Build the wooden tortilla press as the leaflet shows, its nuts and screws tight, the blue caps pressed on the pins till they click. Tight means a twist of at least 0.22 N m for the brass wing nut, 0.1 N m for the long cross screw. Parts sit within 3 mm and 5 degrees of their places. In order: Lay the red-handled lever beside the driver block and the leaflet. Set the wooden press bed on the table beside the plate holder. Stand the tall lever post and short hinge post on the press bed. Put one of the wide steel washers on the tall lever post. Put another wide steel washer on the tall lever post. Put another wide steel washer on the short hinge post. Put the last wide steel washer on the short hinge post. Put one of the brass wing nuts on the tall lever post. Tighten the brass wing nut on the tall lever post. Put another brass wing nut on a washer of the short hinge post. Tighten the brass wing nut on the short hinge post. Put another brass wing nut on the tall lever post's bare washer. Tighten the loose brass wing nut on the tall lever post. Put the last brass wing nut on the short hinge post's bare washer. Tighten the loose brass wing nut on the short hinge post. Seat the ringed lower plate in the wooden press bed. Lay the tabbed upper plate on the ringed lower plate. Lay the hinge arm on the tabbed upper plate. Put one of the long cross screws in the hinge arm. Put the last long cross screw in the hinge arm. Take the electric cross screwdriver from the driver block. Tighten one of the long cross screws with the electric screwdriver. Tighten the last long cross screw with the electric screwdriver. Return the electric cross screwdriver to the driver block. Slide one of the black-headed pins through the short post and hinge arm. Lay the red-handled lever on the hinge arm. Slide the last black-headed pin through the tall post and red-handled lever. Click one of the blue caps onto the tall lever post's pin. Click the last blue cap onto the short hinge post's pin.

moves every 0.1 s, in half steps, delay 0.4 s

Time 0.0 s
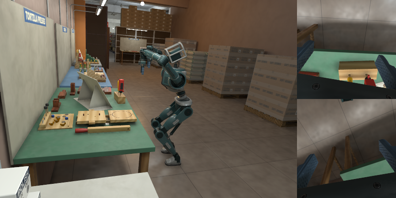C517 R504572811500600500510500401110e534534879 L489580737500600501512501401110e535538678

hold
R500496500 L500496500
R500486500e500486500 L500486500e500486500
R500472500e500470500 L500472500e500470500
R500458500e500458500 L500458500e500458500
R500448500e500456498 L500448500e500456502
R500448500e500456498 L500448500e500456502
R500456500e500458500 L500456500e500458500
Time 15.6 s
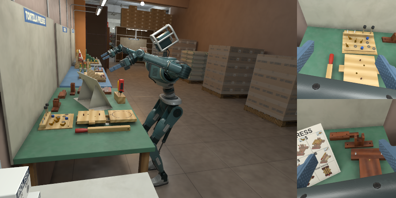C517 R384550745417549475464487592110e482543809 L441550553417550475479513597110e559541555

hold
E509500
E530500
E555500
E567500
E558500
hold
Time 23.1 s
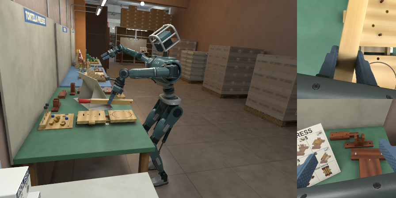C517 R384550745417549475464487592110e482543809 L443600550460591495490501599030e540542555

L498428570501518498500e485464513
L499454586501518498500
L500478599500518500500
L500490608500518500500
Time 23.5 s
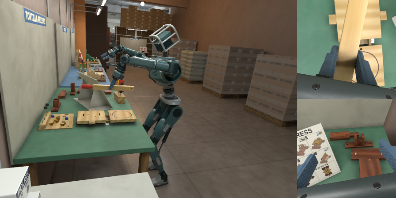C517 R384550745417549475464487592110e482543809 L443578561461592500503501600030e538537556

L500496613501518498500
L499500615503518499500e465476517
L498502616502518501500e463470522
L498498612502516501500
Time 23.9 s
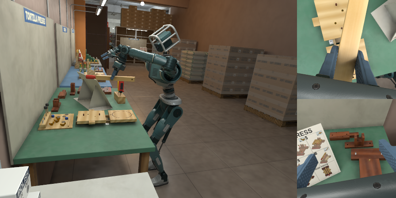C517 R384550745417549475464487592110e482543809 L442568579462593505516501599030e535531558

L500500613502518501500
L500510608502518501500
L499524597502518501500
L499548581502518501500
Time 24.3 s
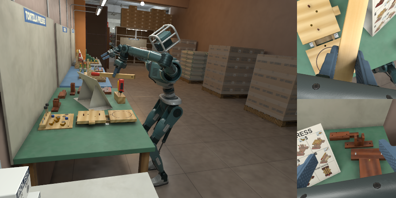C517 R384550745417549475464487592110e482543809 L442567603464593511529500596030e528526562

L500570566502518501500
L500588557502518501500e461522513
L500596551502518501500e460526514
L501600549501518503500e460532514
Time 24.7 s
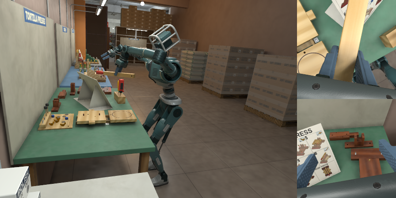C517 R384550745417549475464487592110e482543809 L442570626465592516541500591030e517522568

L499598548503516504500e457538517
L499600548503516504500e455542521
L499598548501518503500e453546524
L499598548501518503500e454550527
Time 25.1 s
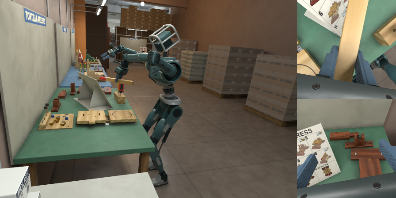C517 R384550745417549475464487592110e482543809 L441588639467592521553499585030e508527571

L500598547503516504500e457554531
L500598542503514504500e461556530
L499590535501512503500
L498578523499508502500
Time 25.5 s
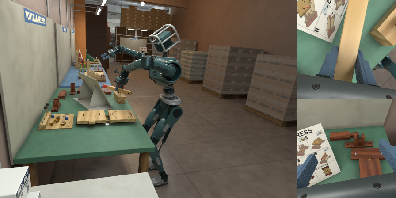C517 R384550745417549475464487592110e482543809 L441609650469591526564500577030e498536576

L500570513500506500500
L498548504
L500530500
L501514498
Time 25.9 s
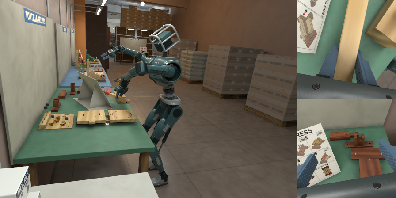C517 R384550745417549475464487592110e482543809 L441630660470590531572500570030e490547583

hold
hold
hold
L500500500
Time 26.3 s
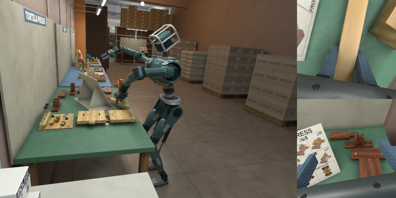C517 R384550745417549475464487592110e482543809 L441641661471590532574500568030e487555585

L500504500
L500510500
L500512500
L498510499
L498510499
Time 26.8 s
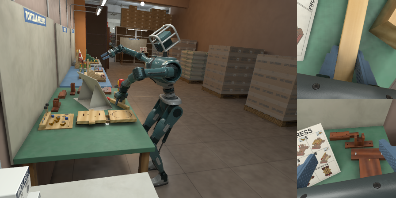C517 R384550745417549475464487592110e482543809 L441642661471590532574500568030e487556585

L500510500e499504502
L502510501e499504502
L503512499500500500500e499506502
L500500500
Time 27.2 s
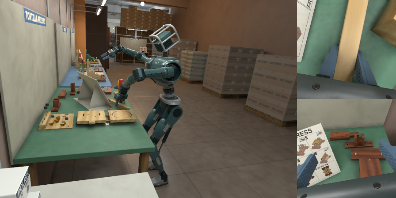C517 R384550745417549475464487592110e482543809 L441645661471590532574500568030e487557586

R498498499
hold
hold
hold
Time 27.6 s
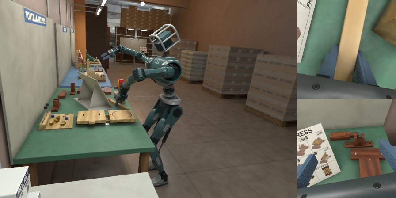C517 R384550745417549475464487592110e482543809 L441645661470590532574500568030e487558586

hold
L502500501500500500516
hold
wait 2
L501496498
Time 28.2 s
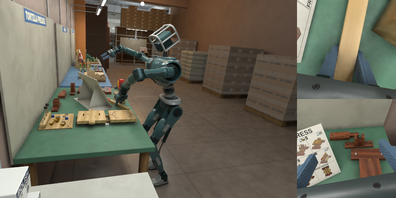C517 R384549745417549475464487592110e482543809 L441645661470590532574500568030e487558586

L505486494
L510470489
L515452483
L518444480
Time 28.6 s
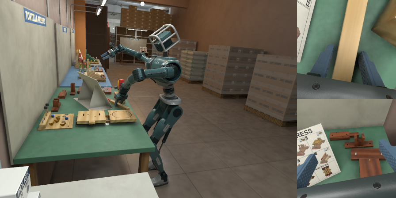C517 R384549745417549475464487592110e482543809 L441645661470590532574500568046e487558586

L515452483
L509466491501496498540
L497476501502488492540
L484478510504474486540
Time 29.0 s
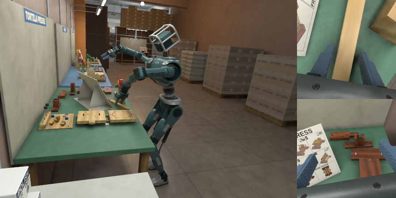C517 R384550745417549475464487592110e482543809 L443639659470590532574500568046e489554582

L471470519507456481540e477482529
L463460527509442476500
L457452531509432471500
L454450531510428469500
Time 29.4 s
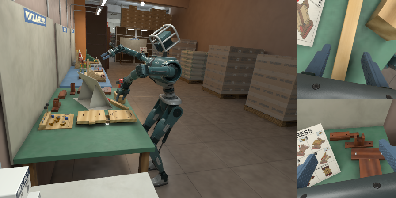C517 R384549745417549475464487592110e482543809 L445631657471590532571498571060e492549579

L453450533509426471500
L456452532506428474500
L459452531505430476500
L463456527505436480500e478476556
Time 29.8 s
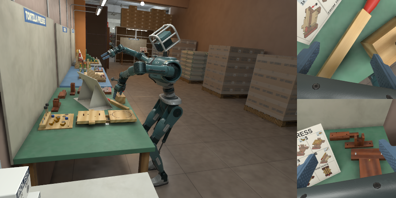C517 R384549745417549475464487592110e482543809 L438623662475593526536484592096e487546587

L473468520502452486500e487480542
L481480511502470492500e491488529
L491492505
R500500500
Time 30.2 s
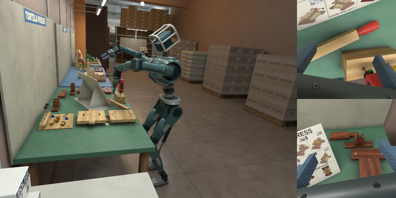C517 R384550745417549475464487592110e482543809 L428612669482597519479477595100e480542599

L500500500500500500500
hold
hold
hold
